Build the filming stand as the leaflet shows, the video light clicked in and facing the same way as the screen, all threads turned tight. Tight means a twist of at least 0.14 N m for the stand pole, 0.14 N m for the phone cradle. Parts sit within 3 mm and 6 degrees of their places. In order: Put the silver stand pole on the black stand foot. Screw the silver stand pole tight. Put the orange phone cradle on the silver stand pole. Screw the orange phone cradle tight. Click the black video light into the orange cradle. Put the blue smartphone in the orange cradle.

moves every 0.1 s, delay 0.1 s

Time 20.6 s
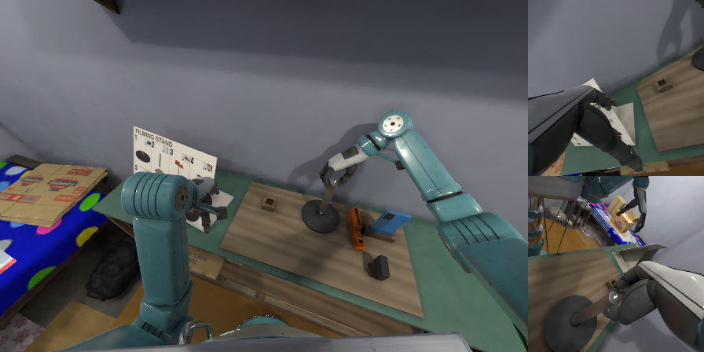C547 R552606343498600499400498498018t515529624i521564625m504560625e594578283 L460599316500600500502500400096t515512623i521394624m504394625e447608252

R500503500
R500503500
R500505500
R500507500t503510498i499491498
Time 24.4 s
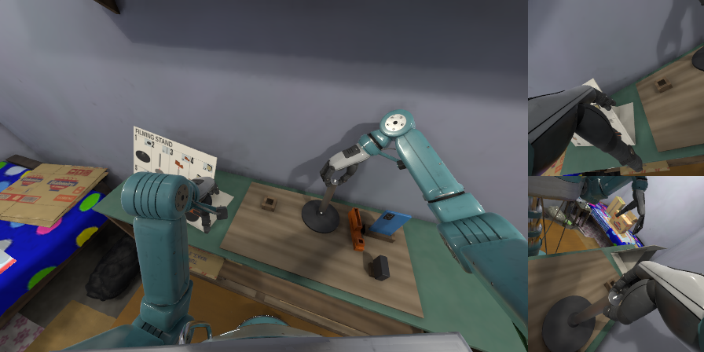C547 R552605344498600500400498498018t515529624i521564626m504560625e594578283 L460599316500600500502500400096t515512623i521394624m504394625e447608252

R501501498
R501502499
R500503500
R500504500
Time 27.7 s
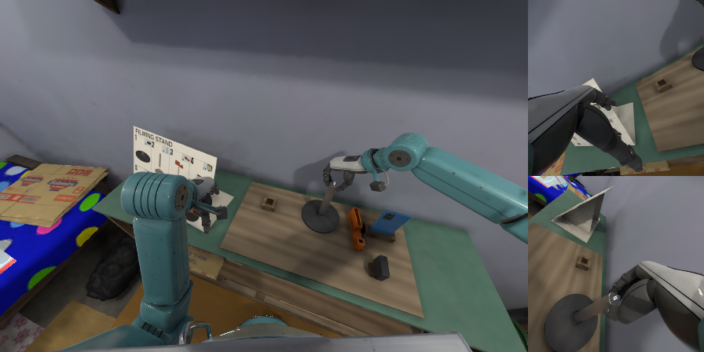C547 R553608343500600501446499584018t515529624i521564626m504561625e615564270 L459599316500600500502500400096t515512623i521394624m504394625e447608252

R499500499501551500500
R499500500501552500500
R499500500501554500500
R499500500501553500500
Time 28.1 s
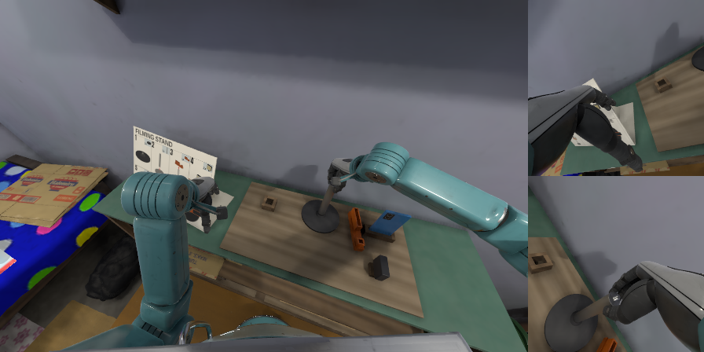C547 R553608343501600501518499598018t515529624i521564626m504561625e607572275 L459599316500600500502500400096t515512623i521394624m504394625e447608252

R499500500500544500500
R499500500500533500500
R499500500500527499500e477505515
R498500501500525499500e486486521
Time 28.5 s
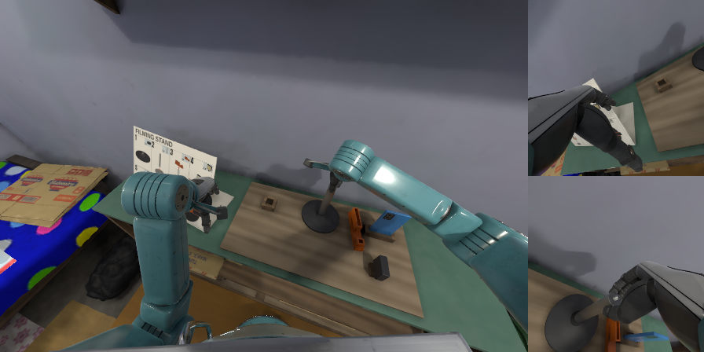C547 R553608343501600501565498576019t515529625i521564626m504561625e594578283 L459599316500600500502500400096t515512623i521394624m504394625e447608252

R497501501500527500500e496457530
R499501500500531500500e495442535
R500500500500534500500t505510497m500498500e487446531
R500500500499537500500e479457526
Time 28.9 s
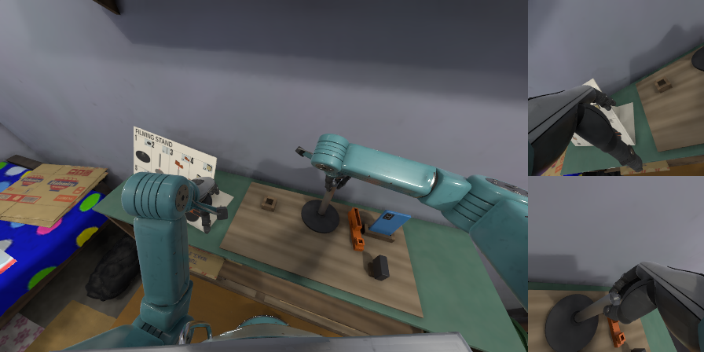C547 R552608343502600501591498542018t515529624i521564626m504561625e591558295 L460599316500600500502500400096t515512623i521394624m504394625e447608252

R500500500499540500500e474465522
R500500501500538500500e476474516
R500500501500530500500e481484510
R501500500500519500500
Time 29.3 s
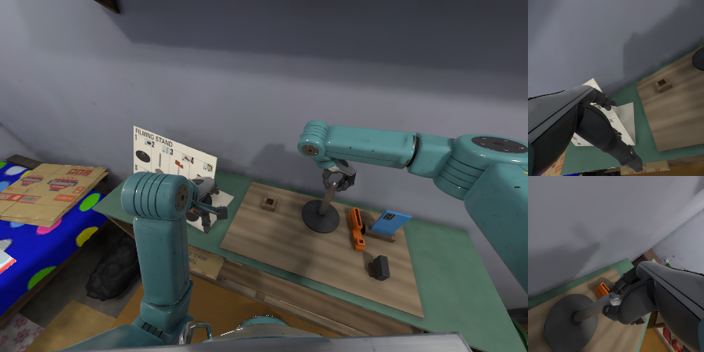C547 R553608343502600500600498492018t516529624i521564626m504561625e582547302 L460599316500600500502500400096t515512623i521394624m504394625e448608252

Re495496503
hold
R500500501
hold
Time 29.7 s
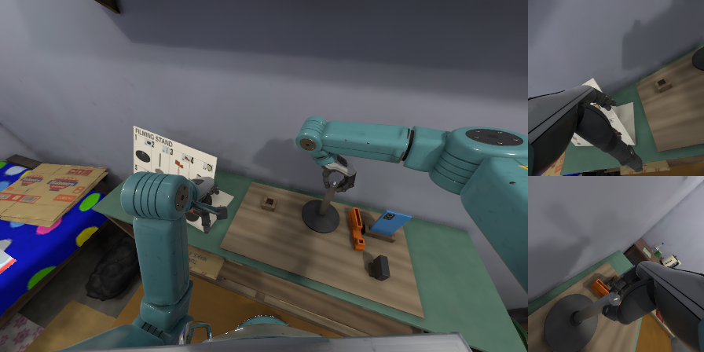C547 R553608342502600499599498485018t516528624i521564626m504560625e581546303 L460599316500600500502500400096t515512623i521394624m504394625e447608252

Rt501506499i500496499
R500500501500499500500t501500500i500499500
R500500500500494500500t500499500i500501500m500501500e502491500
R500500500500487500500t500498500i500502500m500502500e504485500
R501501501500477502500t500498500i500502500m500503500e513480496
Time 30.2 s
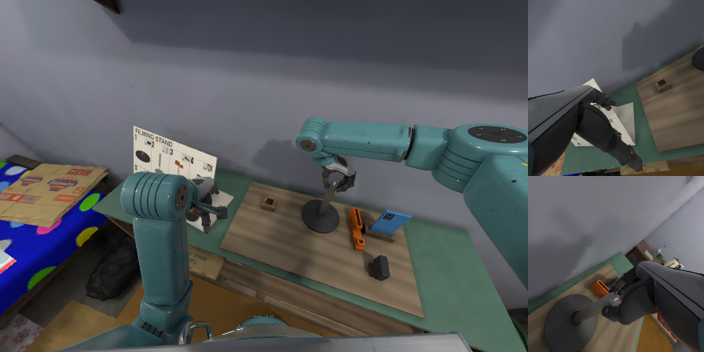C547 R552608343502600500600498494022t516526625i521566626m504561625e582543303 L460599316500600500502500400096t515512623i521394624m504394625e447608252

R502501501499465506500t500497500i500503500m500504500
R502501500497455509500t500494500i500506500m500510500e536485483
R501501500495449511500t499496500
R500501502493447511500t499498500
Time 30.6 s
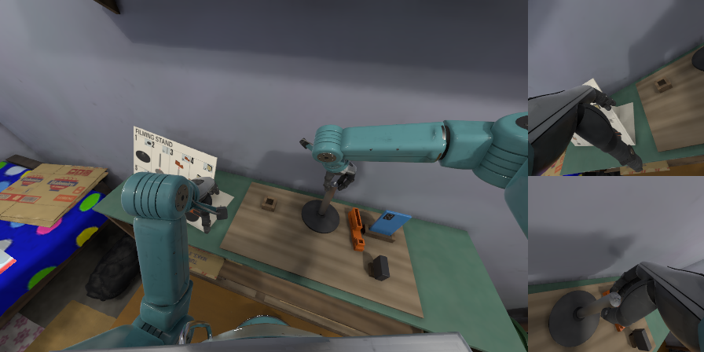C547 R553609343492599494585510552033t516522625i521571626m504570625e595537297 L460599316500600500502500400096t515512623i521394624m504394625e447608252

R500502503491446510500
R500501504490446508500
R499501504488446506500
R498502503487446503500
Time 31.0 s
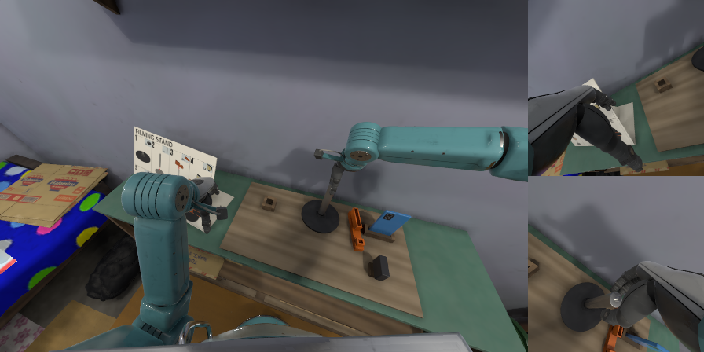C547 R552609343495596471521529593035t515522625i521572626m504572625e605537289 L459599316500600500502500400096t515512623i521394624m504394625e447608252

R496502503487446500500
R496501502490446499500e488500510
R496500500495445499500e490501508
R497500498499445499500e493503506
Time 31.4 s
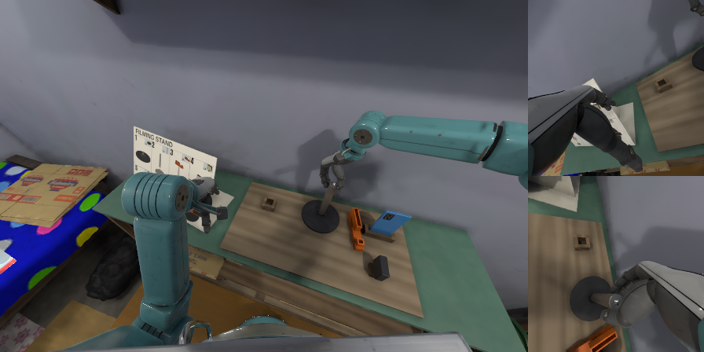C547 R552610343523591465451542576035t515522625i521572626m504572625e602537292 L460599316500600500502500400096t515512623i521394624m504394625e447608251

R498501497500446499500
R498501497500446500500
R499500497500445500500
R500500496500445500500e493502505
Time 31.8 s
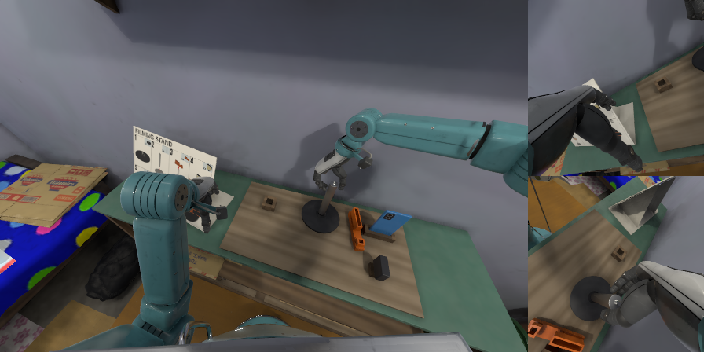C547 R552609343541591492411542518035t515522625i521572626m504572625e600540293 L460599316500600500502500400096t515512623i521394624m504394625e447608252

R501500496500446500500e492500506
R501500496500446499500e493501504
R502500497500445499500e494502503
R502500497500445500500
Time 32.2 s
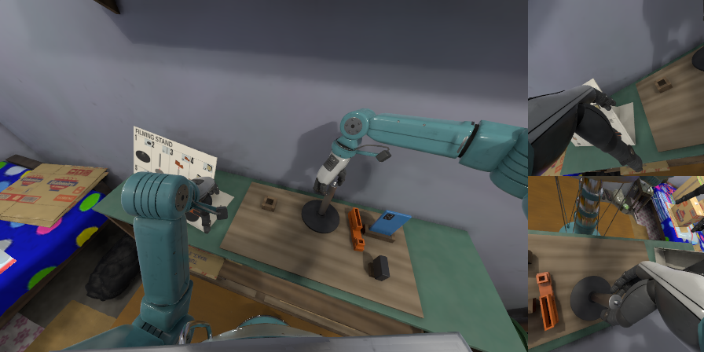C547 R552610343535590524425543449035t515522625i521572626m504572625e597540295 L460599316500600500502500400096t515512623i521394624m504394625e447608251

R503500498500446500500
R503500498500446500500e497498502
R504500499500446500500
R504500500500447500500
